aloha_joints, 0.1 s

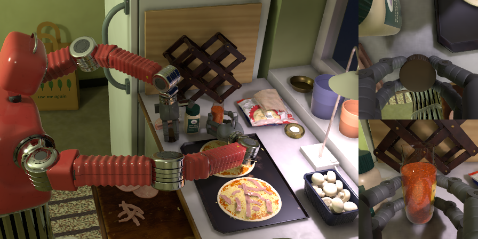R joints 109 41 -120 52 18 68 168, 733 -225 956, 25 96 -14, 97 -26 0, 42, tips 18 -28 146, 18 30 146, -18 29 146, -18 -26 146. L joints 123 -15 -102 55 -66 84 -52, 554 -184 927, 9 -6 -99, -49 -87 0, 29, tips 20 21 145, 18 -24 145, -18 -24 146, -18 23 146. Torso joints 269. Camera -216 -1251 1966, 48 64 -59, 82 -57 5
[2.155, -0.266, -1.777, 0.955, -1.151, 1.462, -0.899, 0.23, 0.020, 0.021, 0.145, 0.018, -0.024, 0.145, -0.018, -0.024, 0.146, -0.018, 0.023, 0.146, 1.909, 0.721, -2.088, 0.900, 0.307, 1.186, 2.926, 0.33, 0.018, -0.028, 0.146, 0.018, 0.030, 0.146, -0.018, 0.029, 0.146, -0.018, -0.026, 0.146, 0.269]

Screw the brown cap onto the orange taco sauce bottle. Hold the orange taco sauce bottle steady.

[2.186, -0.272, -1.767, 0.917, -1.117, 1.503, -0.778, 0.11, 0.019, -0.011, 0.128, 0.018, 0.022, 0.118, -0.018, 0.022, 0.119, -0.018, -0.023, 0.118, 1.934, 0.735, -2.091, 0.903, 0.297, 1.206, 2.948, 0.21, 0.018, 0.007, 0.129, 0.018, -0.020, 0.120, -0.018, -0.020, 0.119, -0.018, 0.019, 0.120, 0.270]
